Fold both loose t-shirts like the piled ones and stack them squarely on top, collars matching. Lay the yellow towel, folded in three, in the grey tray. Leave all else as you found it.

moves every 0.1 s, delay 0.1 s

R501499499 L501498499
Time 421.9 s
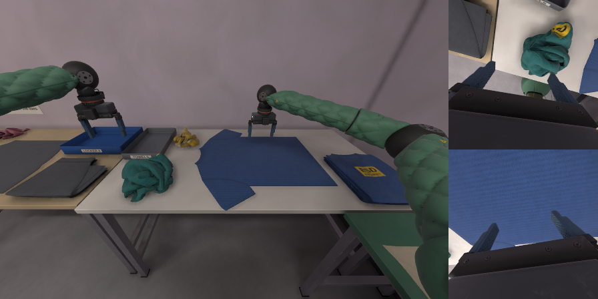C533 R550599426500600500600500507110e641559339 L384575386500600500600500507110e315539280 E495532

R501497499 L501497499
R501493499e495497504 L501493499e503495507
R501488499e495492504 L501487499e503489507
R501482499e495486504 L501481499e503484507
R501478499e495483504 L502478498e503482507
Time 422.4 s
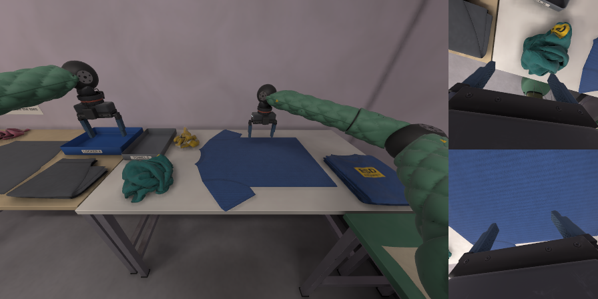C533 R550599426500600500600500507110e641559339 L384575385500600500600500507110e315538280 E495532

R501473499e494480504 L502473499e504479508
R501476499e494482504 L501475499e504480508
R501478499e494484504 L501478499e503482508
R501478499e494482504 L501477499e503480507
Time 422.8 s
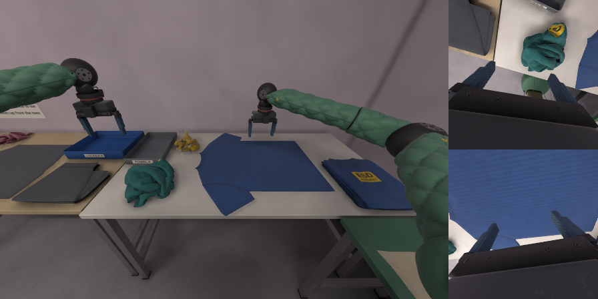C533 R550597426500600500600500507110e641559339 L384573385500600500600500507110e315538280 E495532

R501480499e495483504 L501479499e503480507
R501479499e495483504 L501479499e503480507
R501478499e494482504 L502478499e503480508
R501476499e494480504 L502475499e503478508
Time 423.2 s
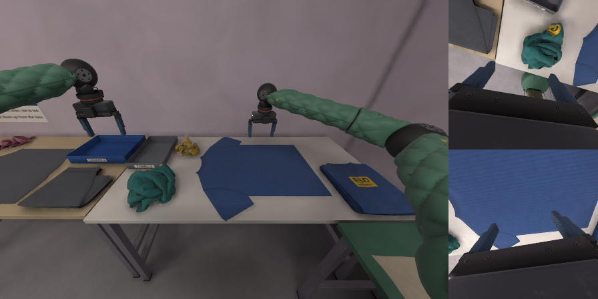C533 R550597426500600500600500507110e641559339 L384573385500600500600500507110e315538280 E495532

R501476499e495479504 L501475499e503477507
R501476499e495479504 L501475499e503478507
R501475499e494480504 L501475499e503478508
R501476499e494480504 L501476498e503478508
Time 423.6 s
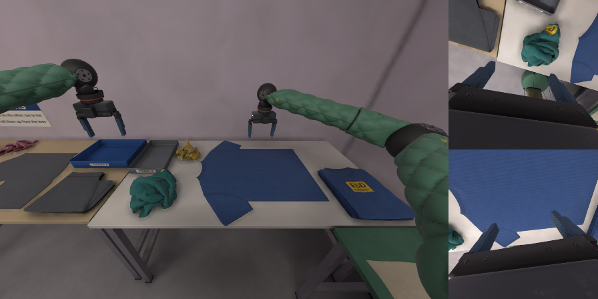C533 R550597426500600500600500507110e641559339 L384573385500600500600500507110e315538280 E495532

R501475499e494479504 L501475499e503477507
R501476498e494480504 L501475499e504477508
R502478498e494482504 L502477499e504479508
R502482499e494485504 L502481498e503483508
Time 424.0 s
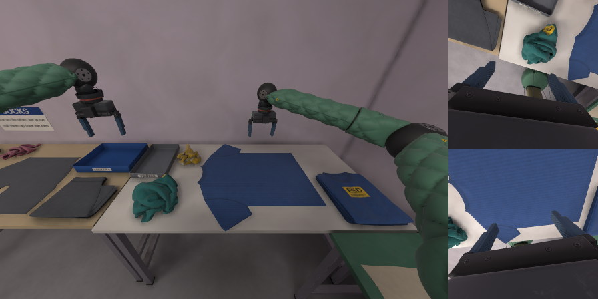C533 R550597426500600500600500507110e641558339 L384573385500600500600500507110e315538280 E495532

R501479500e494482505 L502478499e503481508
R500477499e494480505 L501476499e503478508
R501476498e494480504 L501476499e504477508
R501477498e494482504 L501478498e504480508
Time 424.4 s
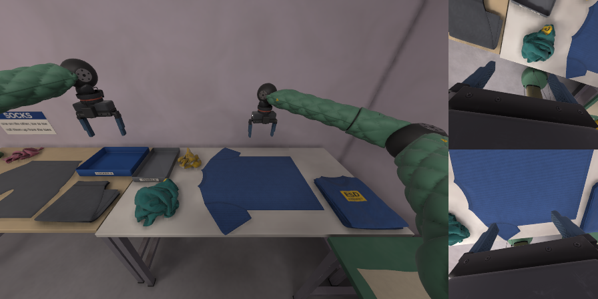C533 R550598426500600500600500507110e641558338 L384573385500600500600500507110e315537280 E495532

R501482499e494486505 L501481498e503483508
R501487499e494488505 L501486499e503485508
Re494493504 Le503490508
hold
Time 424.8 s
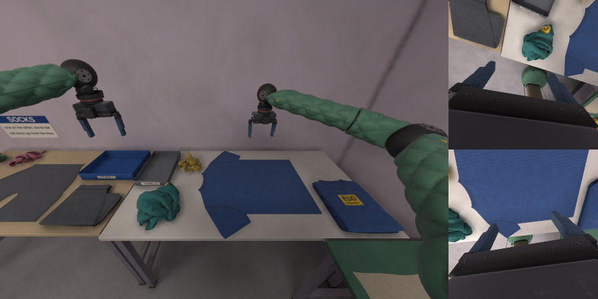C533 R550599426500600500600500507110e641559339 L384575385500600500600500507110e315539280 E495532

hold
hold
hold
hold
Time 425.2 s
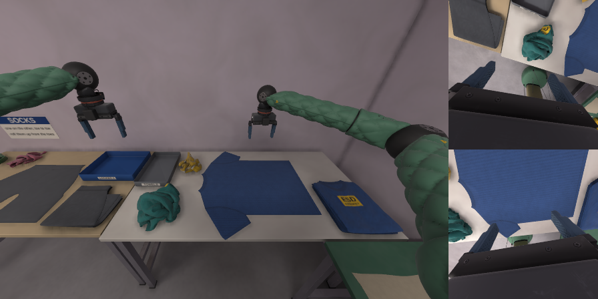C533 R550599426500600500600500507110e641559338 L384575385500600500600500507110e315539279 E495532

E488509
E462529
E430554
E406573
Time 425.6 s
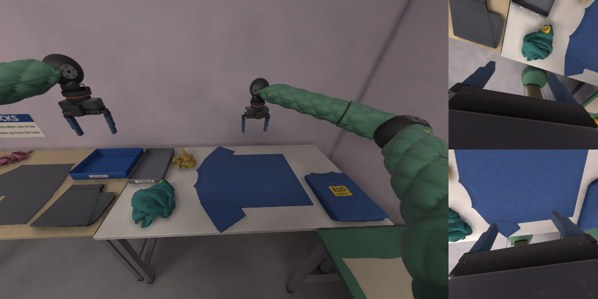C538 R526597431500600500598500519110e627557355 L366573371500600500598500519110e310537258 E488537

E401576
E419562
E450538
hold
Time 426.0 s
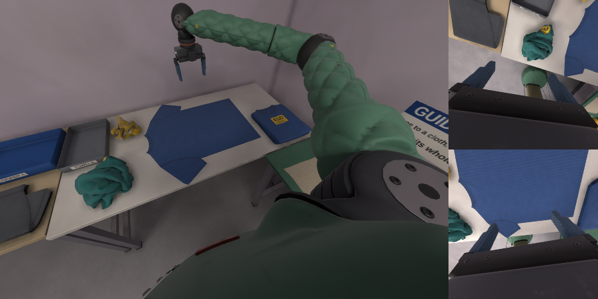C555 R449591430500600500584500554110e571551396 L322567315500600500584500554110e312530189 E466554

hold
hold
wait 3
E495497
E476485
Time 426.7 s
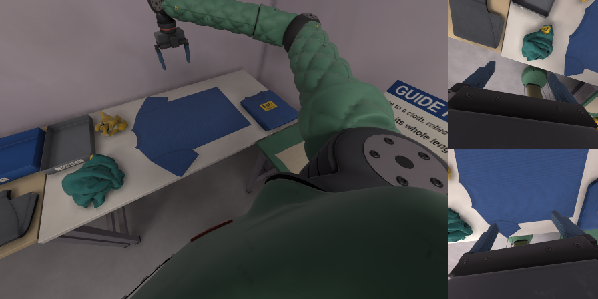C555 R445590429500600500583500555110e567551398 L320567312500600500583500556110e312530186 E465554

E444467
E409446
E382431
E369423
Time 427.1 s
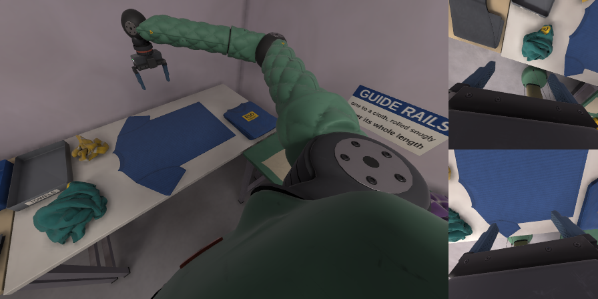C545 R387594403500600500563500578110e513555410 L304571253500600500563500578110e334534131 E448544

E373425
E392436
E426456
hold
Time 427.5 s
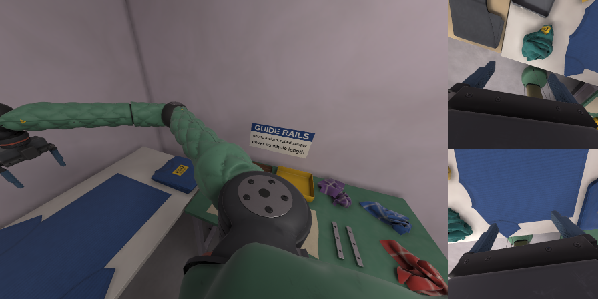C530 R323601338500600500524500597110e434561398 L311577168500600500524500597110e390540070 E422529

hold
hold
hold
hold
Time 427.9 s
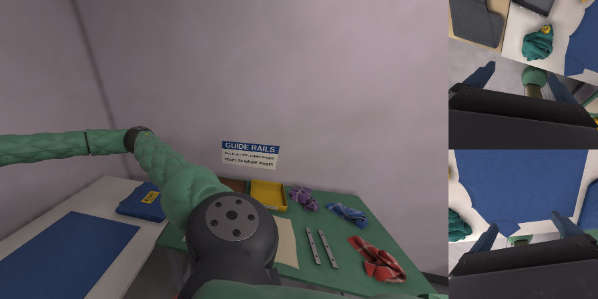C526 R313602321500600500514500599110e418562392 L317578150500600500514500599110e406541061 E417526

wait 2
E507502
E527508
E557516
E590525
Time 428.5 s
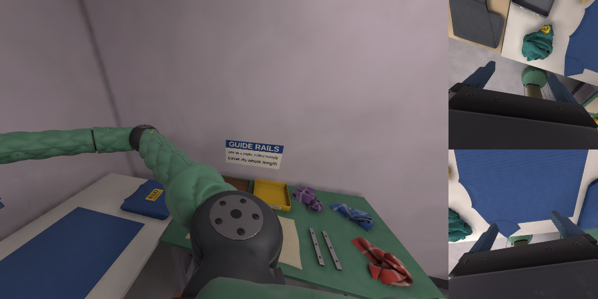C529 R327601344500600500527500596110e440561401 L309577174500600500527500596110e385541074 E424528

E619533
E642539
E658543
E663545
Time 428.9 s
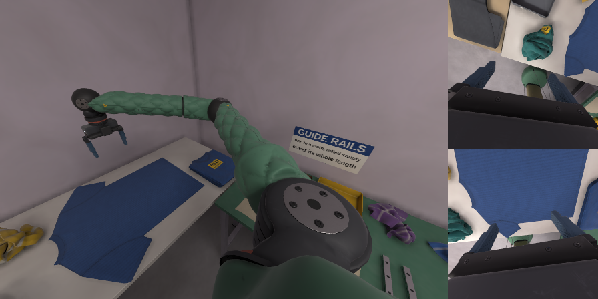C538 R421597419500600500576500565110e546557403 L311573287500600500576500565110e319537161 E458537

E657543
E643540
E621533
E591525
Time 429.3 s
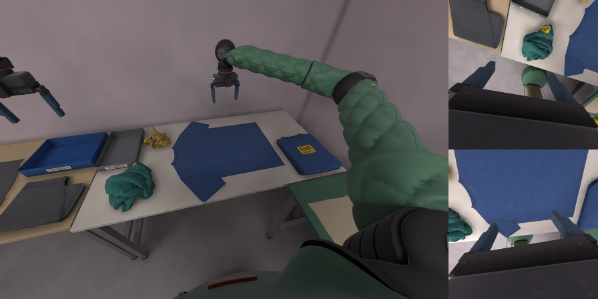C548 R540593430500600500599500512110e636554347 L376569381500600500599500512110e313533272 E492546

E556515
hold
hold
hold
